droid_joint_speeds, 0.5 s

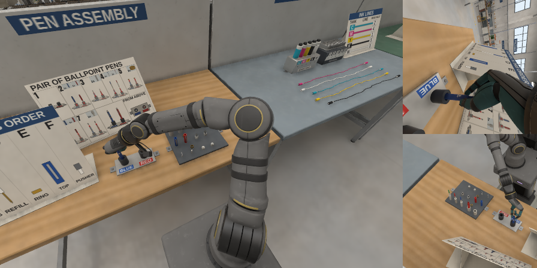R joints 44 41 78 112 -29 15 -60, 494 241 95, 51 7 -85, 1 100 9, 4, tips 13 27 105, 13 49 105, 6 37 61. Torso joints 494. Base. Camera 11 124 614, 60 -29 -74, -44 -90 0

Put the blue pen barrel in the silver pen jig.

[-0.02, 0.01, -0.04, 0.02, -0.01, -0.04, 0.00, 0.97, 0.000, 0.000, 0.000, 0.000, 0.002, 0.002, 0.000, 0.000, 0.000, 0.000, 0.000, 0.000, 0.000]
